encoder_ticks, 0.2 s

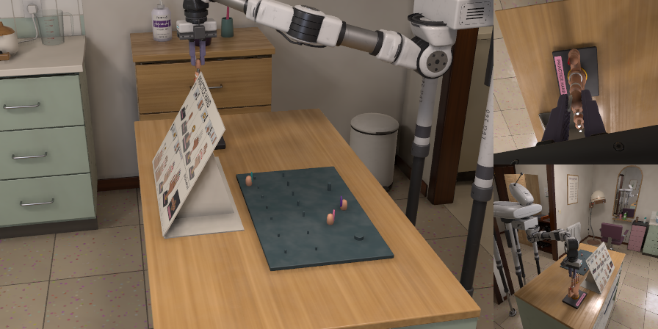R joints 7 106 91 48 -102 -100 37, 804 -354 244, 1 0 -100, -100 5 -1, 16. Torso joints 668. Base. Camera 1308 1527 825, -30 -85 -43, -94 33 0
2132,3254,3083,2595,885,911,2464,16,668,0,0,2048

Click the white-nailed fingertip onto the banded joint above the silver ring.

2130,3249,3083,2598,887,914,2462,0,668,0,0,2048
